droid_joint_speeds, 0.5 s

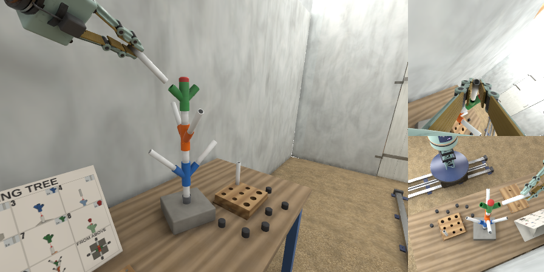R joints -28 63 47 -73 94 -107, 1066 183 636, 30 -92 -24, -70 -38 61, 20. Torso joints 157. Camera 511 494 534, 63 -73 -27, -75 -66 1

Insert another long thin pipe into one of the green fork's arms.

[0.01, -0.01, 0.04, 0.00, -0.02, 0.02, 1.00, 0.000]
